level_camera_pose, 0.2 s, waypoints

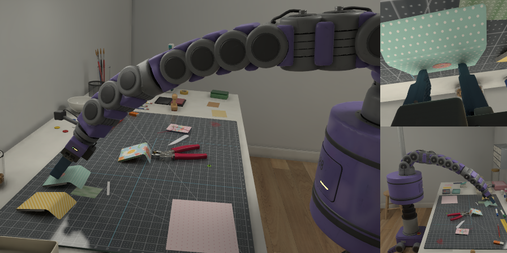R -334 484 870, -58 82 -1, 1 0 -100, 40. Base. Camera 524, 3 35 93, 100 -7 0
R416621467442582499501500400040 B500500500

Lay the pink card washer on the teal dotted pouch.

R416620468442582499501500400040
